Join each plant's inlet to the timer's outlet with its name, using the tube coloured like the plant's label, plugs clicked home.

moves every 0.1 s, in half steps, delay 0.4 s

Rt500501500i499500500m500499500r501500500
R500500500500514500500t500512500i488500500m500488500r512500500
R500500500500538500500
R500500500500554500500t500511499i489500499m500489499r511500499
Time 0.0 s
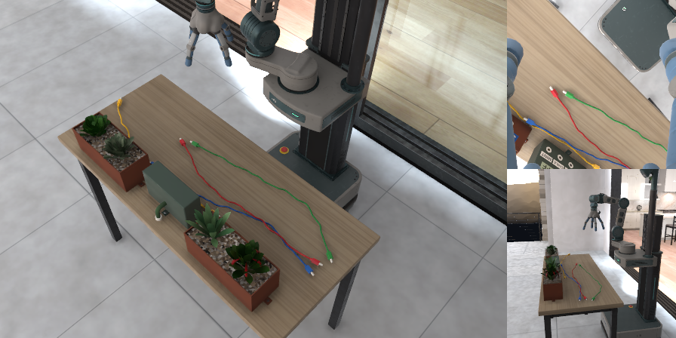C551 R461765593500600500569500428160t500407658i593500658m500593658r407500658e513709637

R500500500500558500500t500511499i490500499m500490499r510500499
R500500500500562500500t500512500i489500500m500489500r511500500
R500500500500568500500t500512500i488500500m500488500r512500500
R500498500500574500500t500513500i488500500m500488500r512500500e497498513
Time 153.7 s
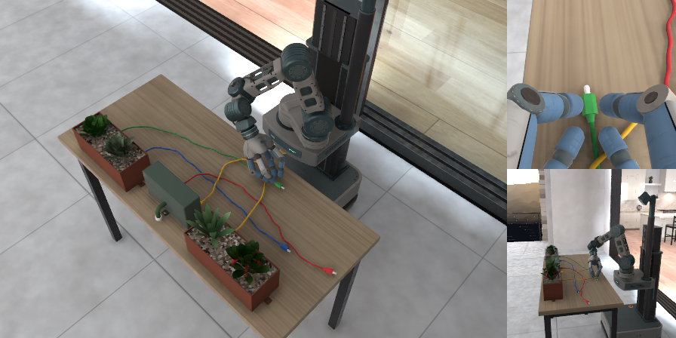C551 R514845518545573449413549492028t500476657i524500658m500524657r476500657e532762571

Rt500505500i494500499m500496500r505500500
Rt500505500i494500499m500496500r505500500
Rt500505500i494500500m500496500r505500500
Rt500505500m500495500r506500499
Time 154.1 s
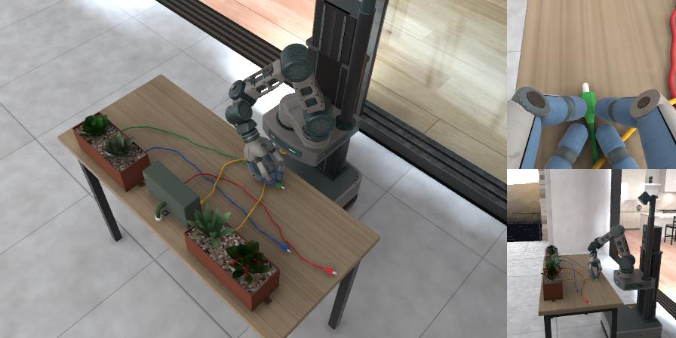C551 R514847518545573449413548492017t500482657i516500658m500518657r483500657e532763571

Rt500505500i495500500m500495500r507500499
Rt500506499i493500499m500494499r508500498
R502496500t500507499i492500499m500498499r509500498
R502490500t500508499r504500498
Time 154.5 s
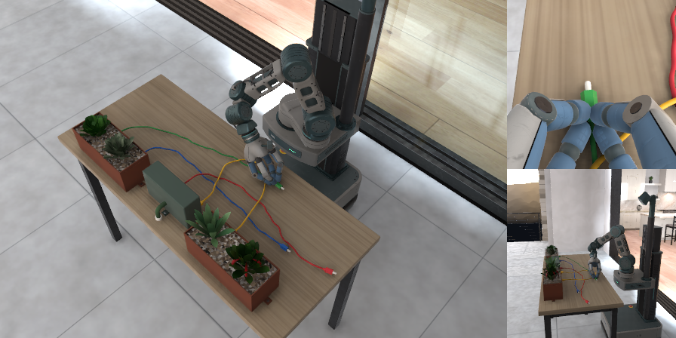C551 R514847518545573449413548492009t500487658i510500658m500515658r486500659e532763571

R500480500t500509498
R498468500t500507497i491500496m500494498r508500497
R500460500t500510494i486500493m500488495r514500494
R500460500t500513492i481500489m500484492r519500491
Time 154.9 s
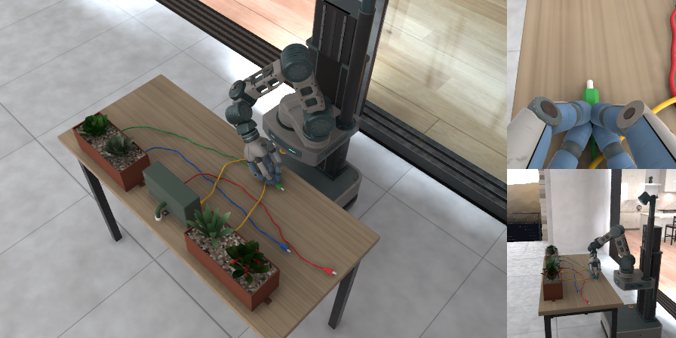C551 R514846518545573449413548493007t500489660i509500660m500515659r487500660e533762571

R500474500t500514492i480500488m500483491r520500489
Ri480500489r519500490
hold
hold
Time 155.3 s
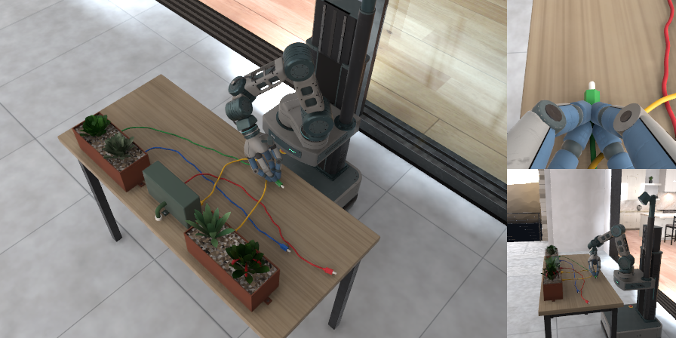C551 R514839518545573449413548493006t500489660i508500661m500514659r488500660e535761571

hold
hold
hold
hold
hold
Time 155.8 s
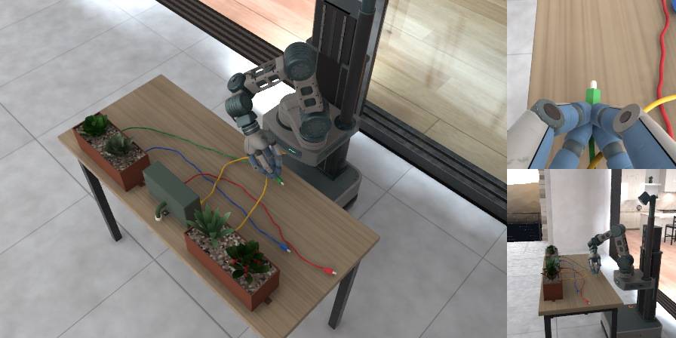C551 R514837518545573449413548492005t500490660i508500660m500514659r489500660e535761571

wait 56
R503490514500504502500
R507482531501510504500
R508476543504518507500
R505472548507528511500
R497470550507532511500
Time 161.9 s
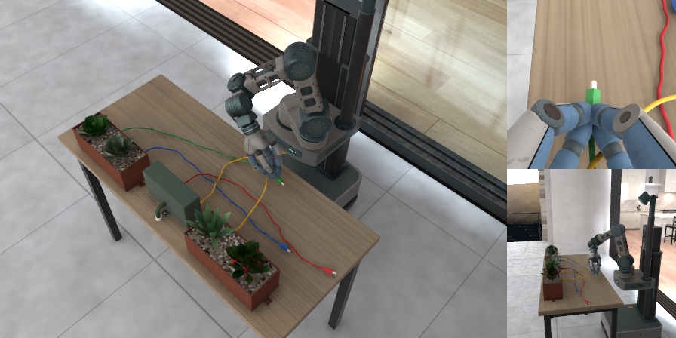C551 R514837519544573448412548494005t500490660i508500660m500514659r489500660e536760572

R488472546507534511500
R474476539508534508500
R467478533508534508500
R455480525508534506500e522500499
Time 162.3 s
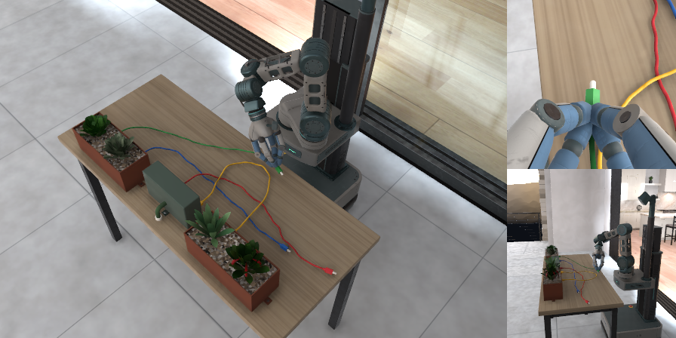C551 R515831529528578444410541512005t500490660i508500660m500514659r489500660e551758572

R446484517507534504500e516500507
R441488510507536504500
R437490503507536504500
R434490501505536505500
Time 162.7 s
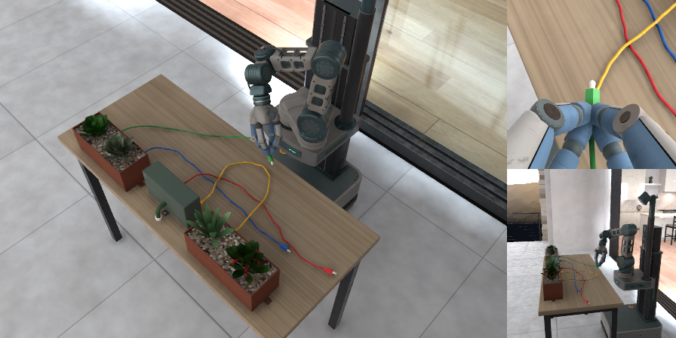C551 R507826536509582443414535537005t500490660i508500660m500514659r489500660e559758570

R432490500503536503500
R428492501502536501500
R424492500500536502500
R421494498498538500500
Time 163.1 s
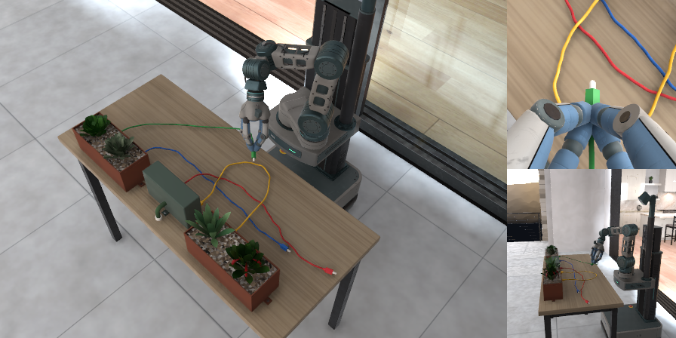C551 R494824538492585447426530560005t500490660i508500660m500514659r489500660e560758569

R419498499494538501500
R415504497492536502500
R412512494490534502500
R414526492486534501500
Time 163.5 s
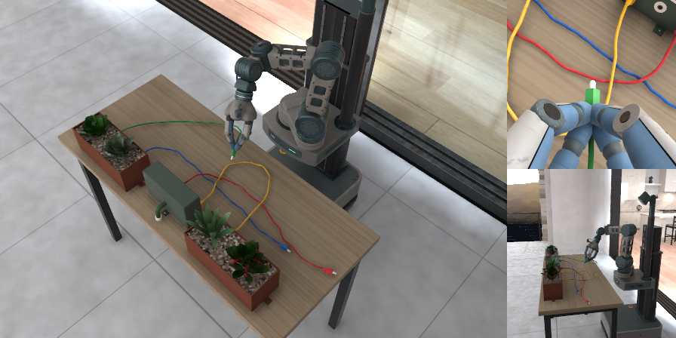C551 R477822537478585452445530578005t500490660i508500660m500514659r489500660e556758569

R419536488482532504500
R425546485479530507500
R427550480477528507500
R429548470481522507500
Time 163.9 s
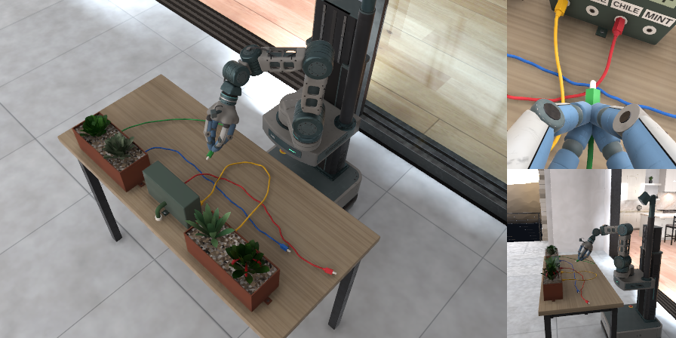C551 R458825536466581453466536587005t500490660i508500660m500513659r489500660e547758570

R434542462487514505500
R448530461
R466518469
R483508481
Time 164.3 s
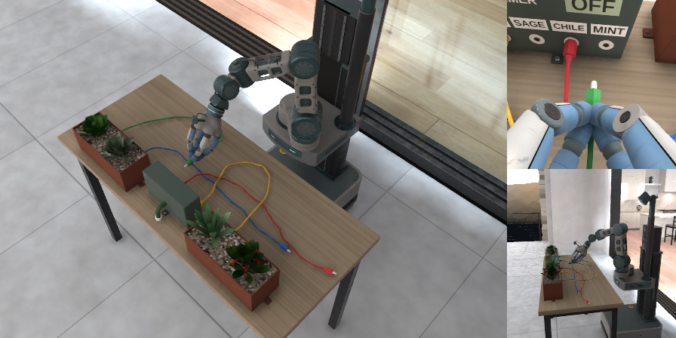C551 R442834532453573449482548586005t500490660i508500660m500513659r489500660e535759571

hold
hold
hold
hold
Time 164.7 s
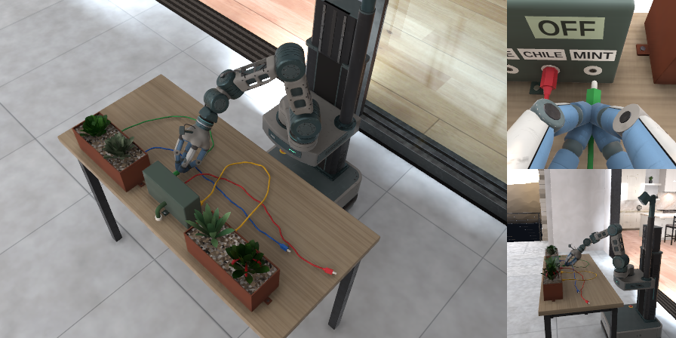C551 R433839526451571449484550585005t500490660i508500660m500513659r489500660e526760569

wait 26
R498500499500498500500
R493500497498494500500
R491500496498492500500
R493500496
R494500493
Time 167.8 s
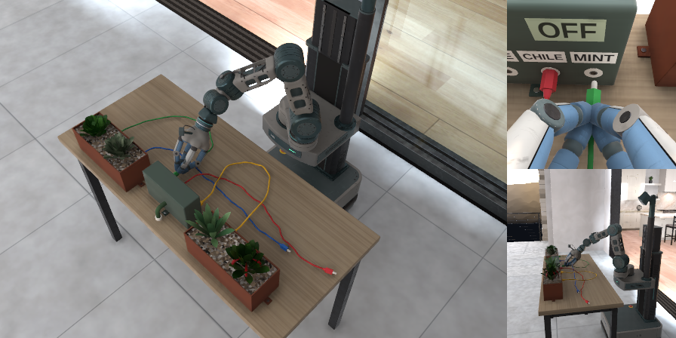C551 R434839525451571449483550585005t500490660i508500660m500513659r489500660e526760569

R494500493
R492500494
R492500494
R492500492
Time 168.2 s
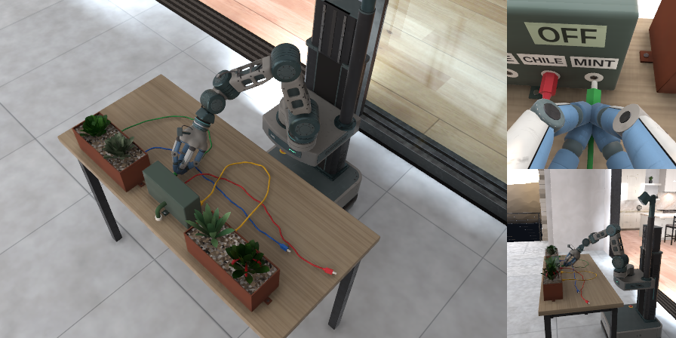C551 R432839524453570446480551584005t500490660i508500660m500513659r489500660e523761570

R492500492
R489498490
R489498490
R489498488
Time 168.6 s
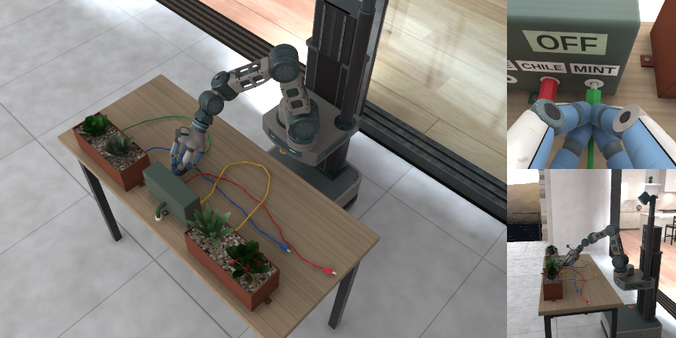C551 R431839523453570446480551584005t500490660i507500660m500513659r489500660e522761569

R489498486t500512494i484500491m500487494r516500492
R486498485t500511495i486500492m500488495r514500493
R487498487i485500492
R484496485
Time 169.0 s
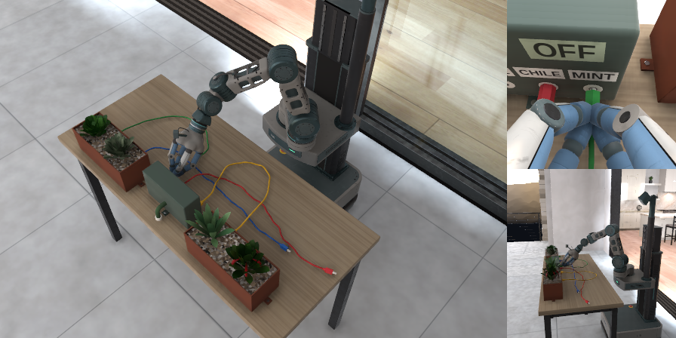C551 R429839522453570447480551584005t500490660i507500660m500513659r489500660e521762569

R484498485i485500492
R488500491
R485500487
R482500484
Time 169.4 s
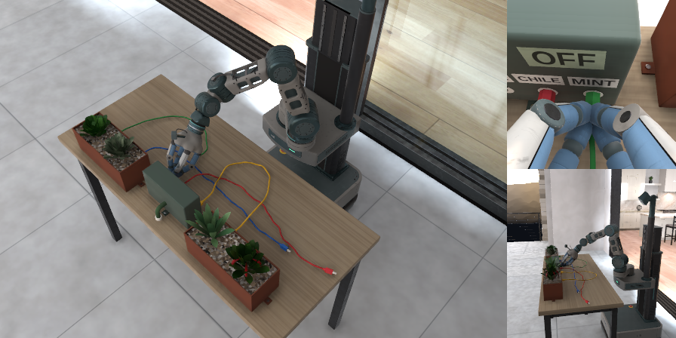C551 R428838520454571446480551584004t500489660i508500661m500513659r489500660e519762568

R479500480
R476500477
R498504499499500502500
hold
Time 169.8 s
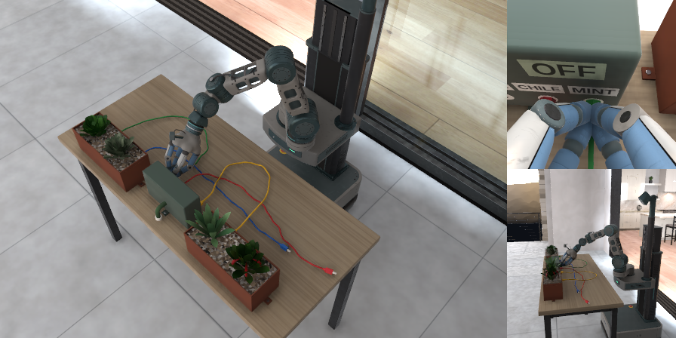C551 R427838519454571447481550584004t500489660i508500661m500512659r489500660e518762568

hold
R495502497499500502500t500512494i484500491m500489494r515500493
Rt500513493i482500490m500487493r516500492
Rt500514493i481500489m500486492r517500491
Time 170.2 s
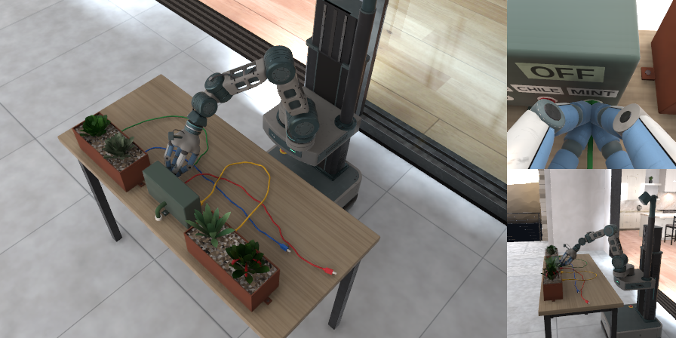C551 R427838519455572447481550584004t500489660i508500661m500512659r489500659e519762568

R498504499499500504500i480500489m500485492r518500490
R500504500
R500502502499500502500
hold
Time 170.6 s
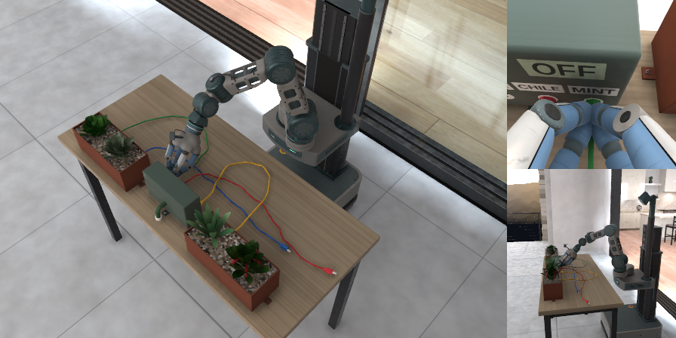C551 R427838520454571447480550584003t500489660i508500661m500512658r490500660e519762568

hold
hold
hold
hold
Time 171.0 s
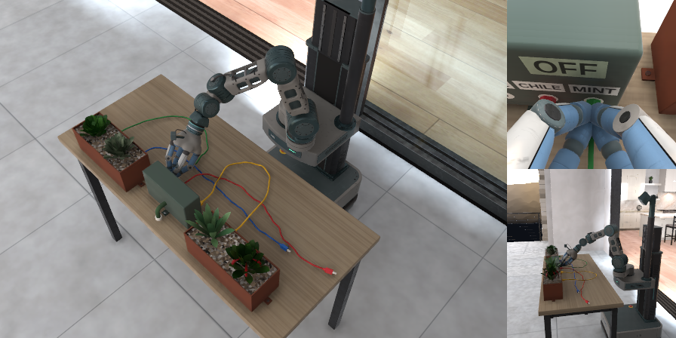C551 R427838520453570446479551584003t500489660i508500661m500512658r490500660e519762568

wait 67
Rt500511493i484500490m500488493r514500491
Rt500500497i498500495m500498497r502500496
Rt500489500i512500497m500509499r490500498
Rt500489499i518500500m500511500r487500499
Rt500490499i513500499m500510500r488500500
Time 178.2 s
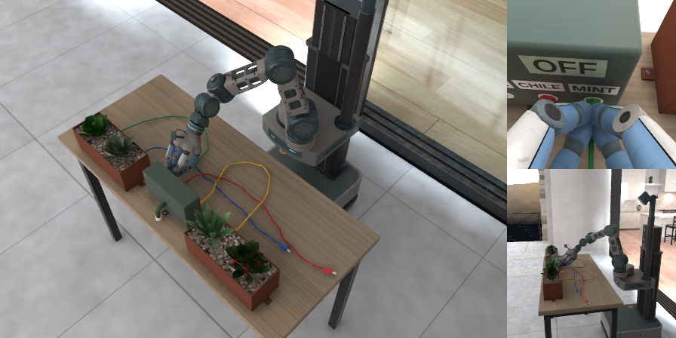C551 R427838520453570446479551584003t500489660i508500661m500512658r490500659e519762568

hold
hold
Rr499500500
hold
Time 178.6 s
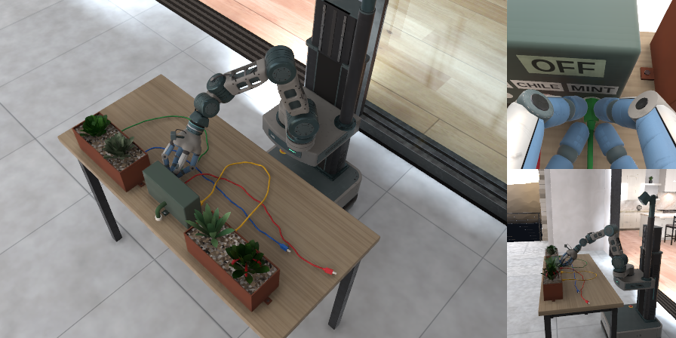C551 R427838520453570446479551584024t500478658i522500659m500521658r479500658e519762568

hold
R505490505
R514476509
R536464504500496500500
R559458490500488500500
R571466477500478498500
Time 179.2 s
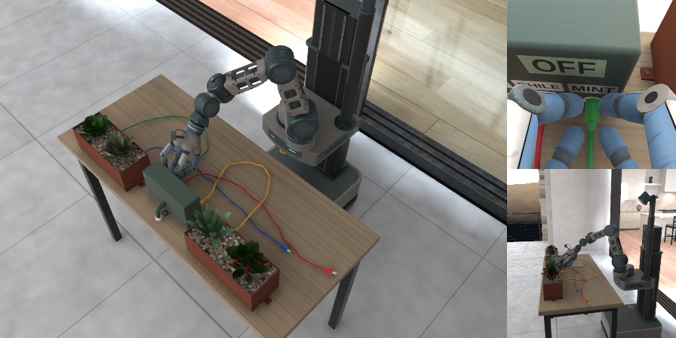C551 R427838520453570446479551584028t500476658i524500658m500524657r476500658e520762568

R566480468501468498500
R561494461501462498500
R558498458500460500500
R558500458500460500500
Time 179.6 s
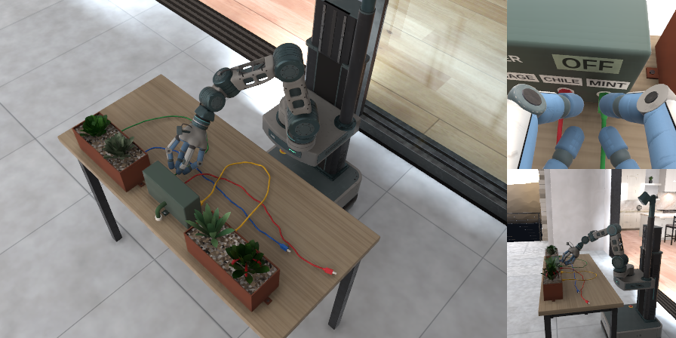C551 R437830519456570443474551582028t500476658i524500658m500524657r476500658e530759569

R555498456501460498500
R555498454501460498500
R552500453500462498500
R554500452500462500500
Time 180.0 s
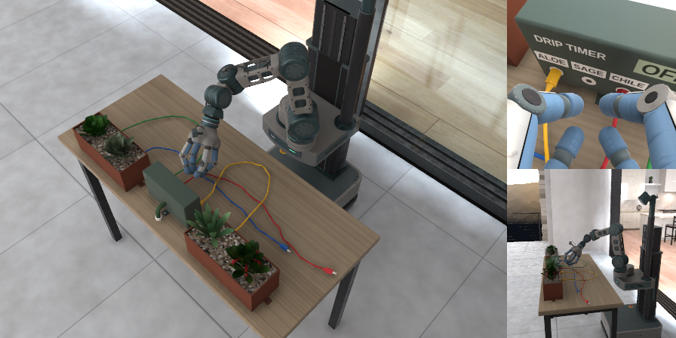C551 R451829511473570434453550573028t500476658i524500658m500524657r476500658e529759569

R554500452500462500500
R554500450500462500500
R552500451500462500500
R552500451502462500500
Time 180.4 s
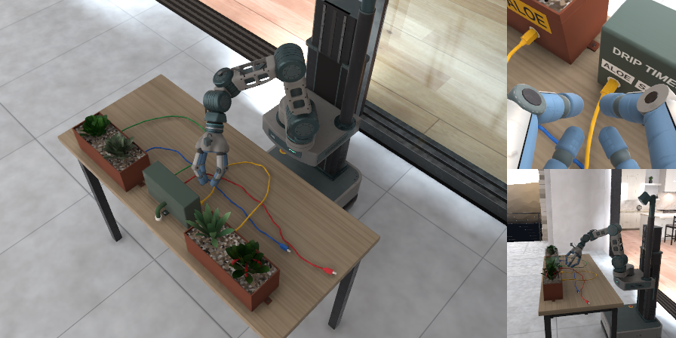C551 R463829501493571430435550557028t500476658i524500658m500524657r476500658e525760568

R552502453501462498500
R552504451500462498500
R552504451500460500500e465522465
R552506451500460500500e466526461
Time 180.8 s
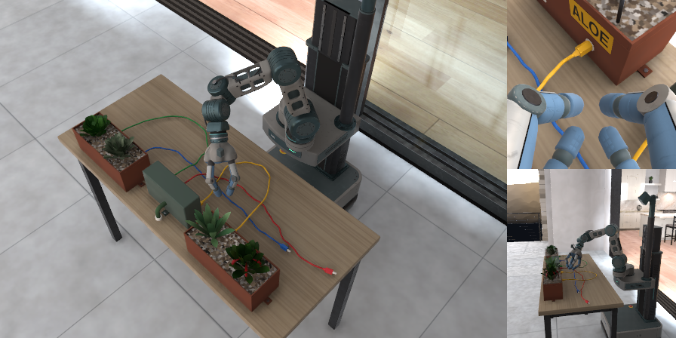C551 R475829490513572432421549537028t500476658i524500658m500524657r476500658e520762564

R554512452500462500500
R552514453500464500500
R554514452500462500500
R556518450500464500500
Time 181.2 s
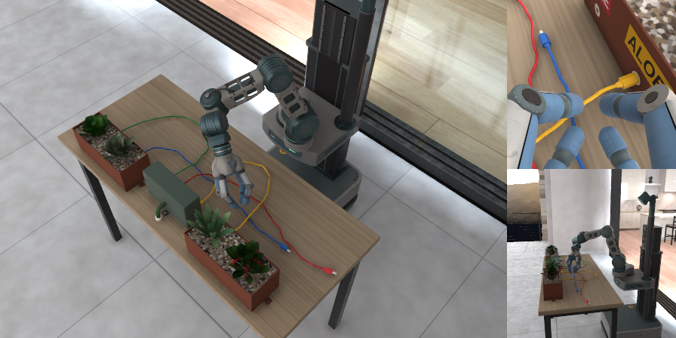C551 R487829480532573439414549513028t500476658i524500658m500524657r476500658e512766557

R558522449500468500500e472520453
R553522457498476500500e485514462
R541518466498488500500e502508475
R528510479e509502486
